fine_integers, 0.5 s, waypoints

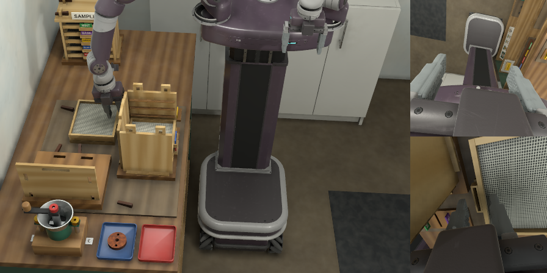R 255 -501 84, 0 18 -98, 0 -98 -18, 34. L 273 86 413, 0 0 -100, 0 -100 0, 94. Base. Camera 1657 -195 1457, -69 0 -72, -3 100 3
25476,-50140,8417,-29654,53,-59,3388,27276,8631,41302,-31406,2,17,9400,0,0,0

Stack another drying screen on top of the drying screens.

25557,-49648,5422,-29644,52,-50,3388,27287,8606,41303,-31413,2,32,9400,7,-2,-1
